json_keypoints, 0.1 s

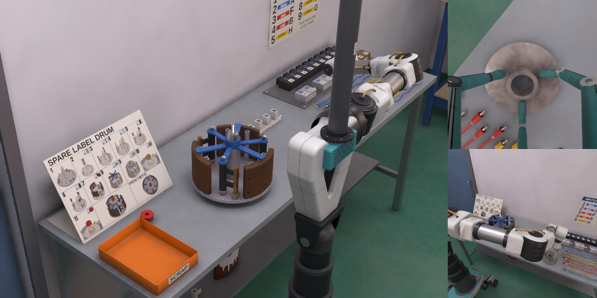R 361 -748 26, 0 1 -100, 97 24 0, 68, tips 0 -40 200, 35 21 199, -35 20 199. Base. Camera -717 1335 1463, 52 -65 -56, -78 -63 1
{"arm": {"points": [361.6, -749.5, 145.8, 318.7, -759.0, 25.8, 404.3, -737.8, 25.9], "thumb": [0.0, -39.6, 199.6], "index": [35.5, 20.6, 199.4], "middle": [-35.3, 20.5, 199.2]}, "base": [0.0, 0.0, 0.000]}

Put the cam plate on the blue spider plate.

{"arm": {"points": [362.1, -749.3, 142.6, 323.5, -757.7, 22.5, 401.1, -738.6, 22.7], "thumb": [0.0, -34.6, 199.6], "index": [31.4, 18.0, 199.4], "middle": [-31.3, 18.5, 199.2]}, "base": [0.1, -0.2, 0.000]}
